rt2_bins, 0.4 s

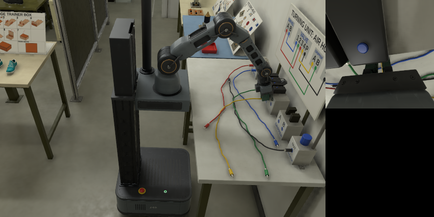R 608 19 910, 28 0 -96, 0 -100 0, 13. Base. Camera 38 -1249 1843, 0 77 -63, 100 2 3

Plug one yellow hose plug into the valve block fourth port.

0 128 128 128 128 128 128 179 128 128 128
